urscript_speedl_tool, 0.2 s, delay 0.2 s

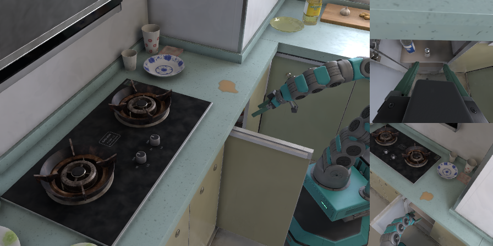R 348 1084 1391, -56 77 32, 51 0 86, 64. Camera 1782, 1 64 77, 100 -1 0

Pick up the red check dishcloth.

speedl(in_tool([0.037, -0.004, -0.044, 0.00, 0.00, 0.00]), a=5)
rq_move(50)
